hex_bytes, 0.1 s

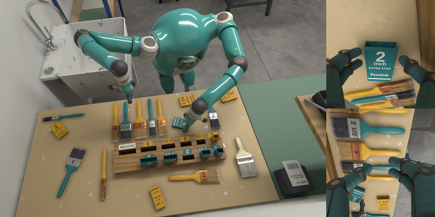R -216 830 518, -1 100 -1, -22 0 98, 28, tips 0 -24 145, 12 22 146, -12 22 147. L 85 979 423, -19 98 7, -31 0 -95, 66, tips 0 42 146, 12 -41 147, -12 -41 147. Base. Camera 1010, -4 88 47, 100 5 0

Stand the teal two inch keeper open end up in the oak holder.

800800800800800800C618008008008008008008008008008097FE82A80080080079B800800800800800800800800800800800800
